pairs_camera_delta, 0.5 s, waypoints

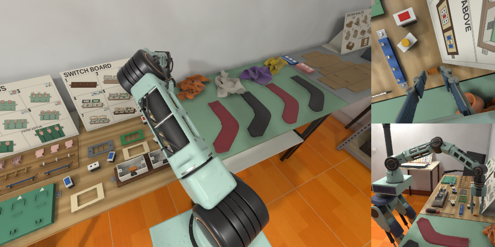R -102 -96 935, 0 65 76, -40 -69 60, 41. Base. Camera 687, 0 -65 -76

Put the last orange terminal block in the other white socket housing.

position x=+1 y=+9 z=+9 rotation rx=+0.0 ry=-0.3 rz=-0.4 grip=-40 | base forward=+0 left=+0 turn_left=+0.0
